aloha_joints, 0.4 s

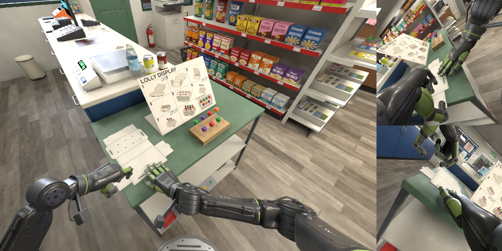R joints 32 16 -83 105 -4 -53 50, 345 121 742, 18 19 -96, 68 69 27, 31, tips 55 104 75, 26 143 97, 5 156 100, -17 146 97, -40 121 88. L joints -24 33 16 134 57 -68 -25, 321 254 831, 12 -9 -99, -79 60 -15, 28, tips 16 -17 107, 16 -77 108, 6 -43 75, -10 -40 66, -22 -39 60. Torso joints 412. Base. Camera 100 3 1382, 70 2 -72, 2 -100 0
[-0.423, 0.572, 0.279, 2.338, 1.000, -1.193, -0.428, 0.29, 0.016, -0.017, 0.107, 0.016, -0.077, 0.108, 0.006, -0.043, 0.075, -0.010, -0.040, 0.066, -0.022, -0.039, 0.060, 0.551, 0.288, -1.444, 1.828, -0.064, -0.920, 0.874, 0.32, 0.055, 0.104, 0.075, 0.026, 0.143, 0.097, 0.005, 0.156, 0.100, -0.017, 0.146, 0.097, -0.040, 0.121, 0.088, 0.412, 0.000, 0.000, 0.000]

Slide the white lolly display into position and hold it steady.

[-0.373, 0.542, 0.188, 2.272, 0.934, -1.157, -0.443, 0.29, 0.016, -0.017, 0.107, 0.016, -0.077, 0.108, 0.006, -0.043, 0.075, -0.010, -0.040, 0.065, -0.021, -0.039, 0.060, 0.606, 0.430, -1.464, 1.885, 0.055, -0.808, 0.798, 0.29, 0.056, 0.104, 0.075, 0.027, 0.141, 0.098, 0.004, 0.154, 0.101, -0.018, 0.146, 0.095, -0.040, 0.123, 0.084, 0.412, 0.000, 0.000, 0.000]
